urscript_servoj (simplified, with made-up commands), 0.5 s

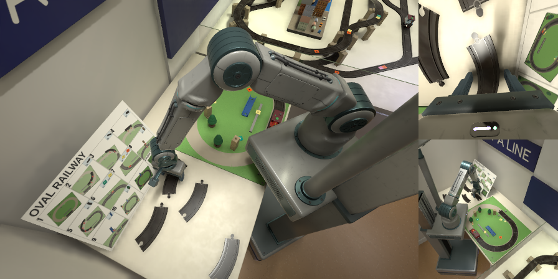R joints -68 57 6 96 -11 27 -55, 221 504 819, 0 -1 -100, 69 72 -1, 70. Torso joints 612. Base. Camera -109 516 1617, 45 -23 -86, -43 -90 2
servoj([-1.1839, 0.9951, 0.1051, 1.6836, -0.1907, 0.4789, -0.9617])
rq_move(93)
set_torso([0.612])
set_base([0.000, 0.000, 0.0000])

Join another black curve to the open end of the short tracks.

servoj([-1.1854, 1.0084, 0.1037, 1.6773, -0.1926, 0.4705, -0.9602])
set_base([0.000, 0.000, 0.0002])
